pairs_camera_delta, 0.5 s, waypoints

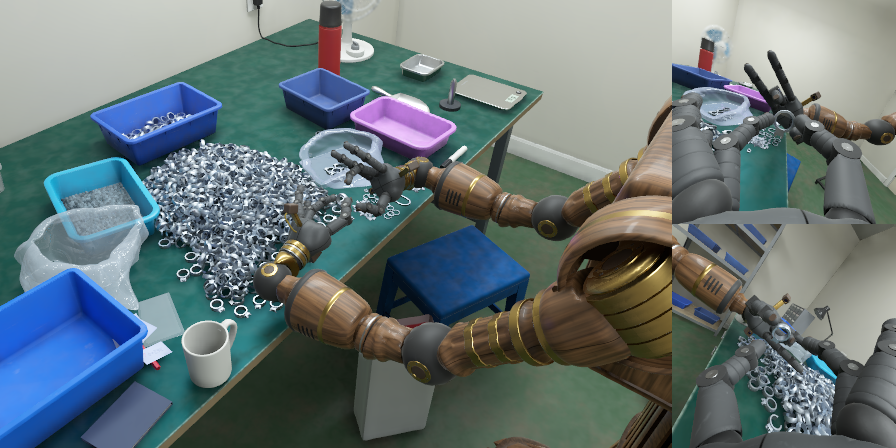R 44 -68 1265, -69 25 -68, -39 -92 6, 43, tips 0 -31 145, 23 102 129, 0 29 146, -23 102 129. L 3 -46 1226, 53 -67 52, 79 18 -58, 23, tips 0 22 145, 23 -92 137, 0 -19 147, -23 -92 137. Camera 887, 3 -77 -63

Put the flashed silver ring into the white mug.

R: position x=-27 y=+13 z=-26 grip=+1 thumb thumb_x=+0 thumb_y=+0 thumb_z=+0 middle middle_x=+0 middle_y=+0 middle_z=+0 | L: position x=+1 y=-1 z=-1 grip=-15 thumb thumb_x=+0 thumb_y=-5 thumb_z=-1 index index_x=+0 index_y=-1 index_z=+0 middle middle_x=+0 middle_y=+6 middle_z=-2 ring ring_x=+0 ring_y=+0 ring_z=+0
